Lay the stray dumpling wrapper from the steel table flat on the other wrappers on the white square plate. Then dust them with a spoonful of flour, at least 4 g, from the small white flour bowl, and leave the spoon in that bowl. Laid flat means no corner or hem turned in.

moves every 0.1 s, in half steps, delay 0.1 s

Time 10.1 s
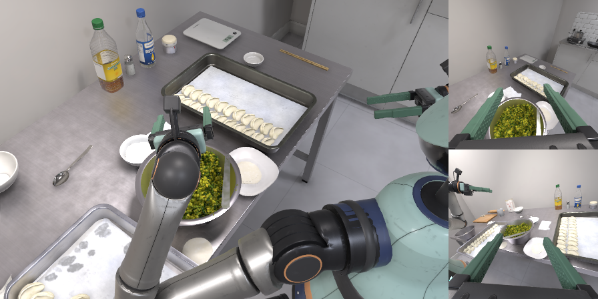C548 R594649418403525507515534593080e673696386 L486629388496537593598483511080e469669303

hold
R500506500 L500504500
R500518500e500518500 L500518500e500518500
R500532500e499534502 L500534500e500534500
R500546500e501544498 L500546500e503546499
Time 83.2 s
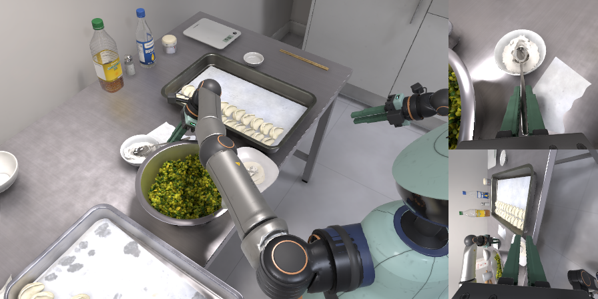C548 R601686448432562539554579470010e703669393 L465723451446583485485508599010e504661390

hold
hold
hold
L502498501
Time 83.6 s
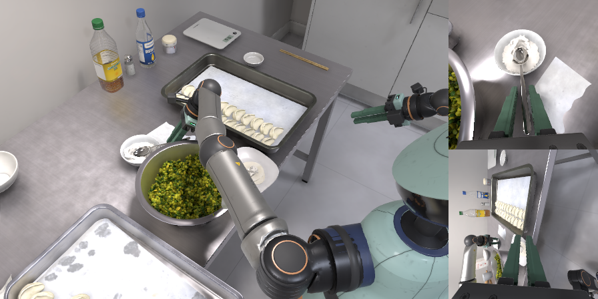C548 R601686448432562539554579470010e703669393 L465723451446583485485508599022e504661390

L508486503
L515474506
L523464506
L528458506499502502500
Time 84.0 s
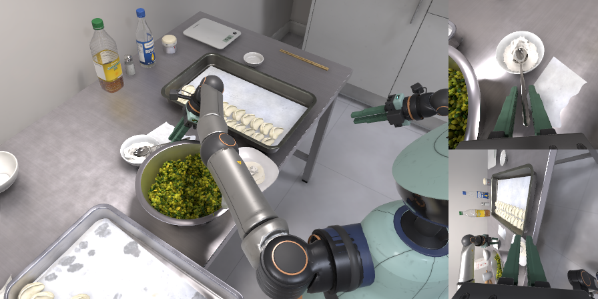C548 R601686448432562539554579470010e703669393 L467719452446583485485508599022e504660390

L533450504500504504500
L538442501503506510500
L541432498507510515500e485436482
L547428494508516518540e484432479
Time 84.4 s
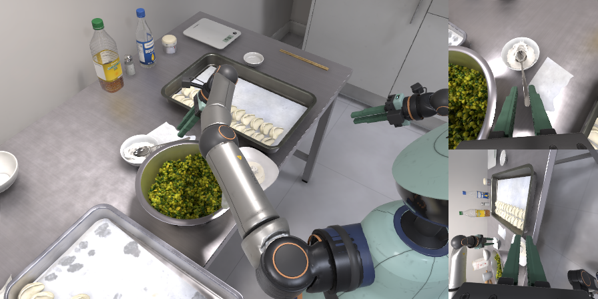C548 R601686448431562539554579470010e703669393 L475707453441580489489505599022e504652389

L552426487506520519540
L557426485504522518540
L560428482504526518540
L559434479503526516535
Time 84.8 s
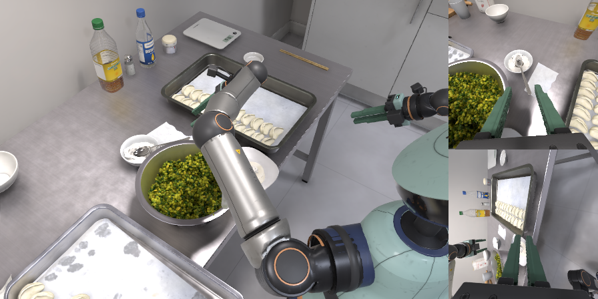C548 R601686448431562539554579470010e703669393 L487691451429571504504499600050e501638384

L548448479500522513500
L535464485499516508500
L517482494499508504500
hold
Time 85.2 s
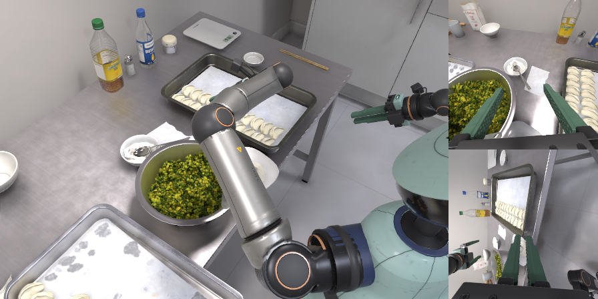C548 R601686447431562539554579470010e703669393 L496680447425564515520499598080e501629380

hold
hold
hold
L500500500
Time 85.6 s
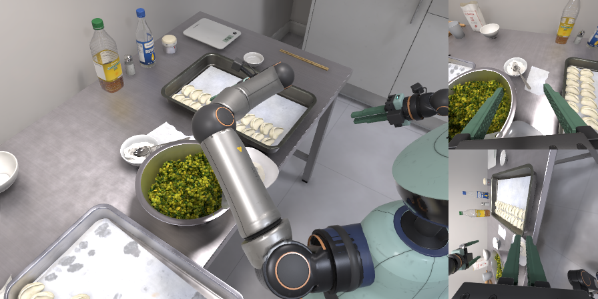C548 R601686447432562539554579470010e703669393 L496680447425564515520500598080e501629380

hold
hold
hold
hold
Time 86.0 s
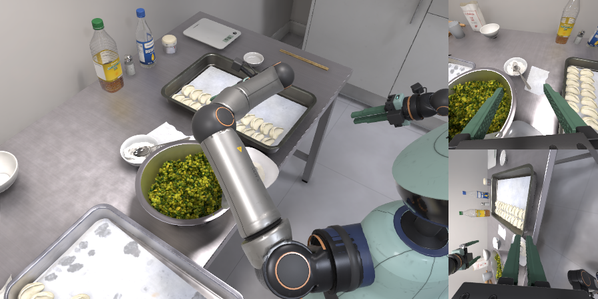C548 R601686448432562539554579470010e703669393 L497680447425565515520500598080e501629380

done
